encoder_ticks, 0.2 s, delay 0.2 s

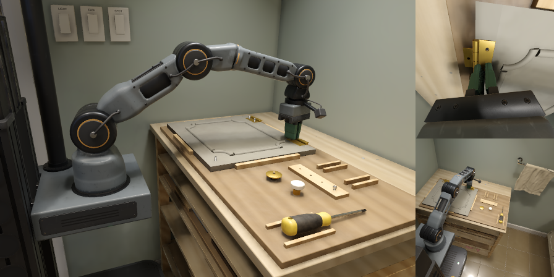R joints 6 50 54 0 76 66, 653 -65 51, -1 0 -100, -96 -30 1, 7. Torso joints 352. Base. Camera 50 -822 362, 36 87 -33, 93 -37 1
2120,2622,2661,2050,2915,2804,7,352,0,0,2048

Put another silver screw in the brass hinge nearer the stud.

2119,2623,2662,2049,2914,2799,22,352,0,0,2048
